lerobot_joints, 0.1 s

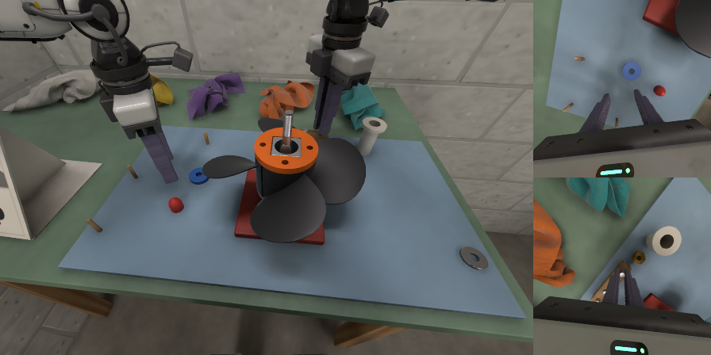R joints 120 13 -126 62 -51 82 -77, 567 -126 66, 0 0 -100, -91 -41 0, 12. L joints 122 39 -117 99 -66 82 -14, 464 202 42, -1 0 -100, -91 -41 0, 56. Torso joints 267. Base. Head 0 48. Camera 149 0 355, 67 0 -74, 0 -100 0
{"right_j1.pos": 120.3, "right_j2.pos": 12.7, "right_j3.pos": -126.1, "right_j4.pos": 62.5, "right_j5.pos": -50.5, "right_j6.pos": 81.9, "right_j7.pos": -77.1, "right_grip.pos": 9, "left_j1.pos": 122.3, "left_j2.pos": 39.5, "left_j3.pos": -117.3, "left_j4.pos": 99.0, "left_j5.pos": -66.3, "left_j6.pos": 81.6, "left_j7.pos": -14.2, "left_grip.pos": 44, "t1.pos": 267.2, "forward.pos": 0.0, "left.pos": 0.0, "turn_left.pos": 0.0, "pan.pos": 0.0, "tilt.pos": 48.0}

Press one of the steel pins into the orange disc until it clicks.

{"right_j1.pos": 122.0, "right_j2.pos": 12.4, "right_j3.pos": -124.9, "right_j4.pos": 60.5, "right_j5.pos": -49.8, "right_j6.pos": 85.2, "right_j7.pos": -77.9, "right_grip.pos": 0, "left_j1.pos": 122.3, "left_j2.pos": 39.5, "left_j3.pos": -117.3, "left_j4.pos": 99.0, "left_j5.pos": -66.3, "left_j6.pos": 81.6, "left_j7.pos": -14.2, "left_grip.pos": 44, "t1.pos": 267.3, "forward.pos": -0.1, "left.pos": 0.0, "turn_left.pos": 0.0, "pan.pos": -0.1, "tilt.pos": 47.9}
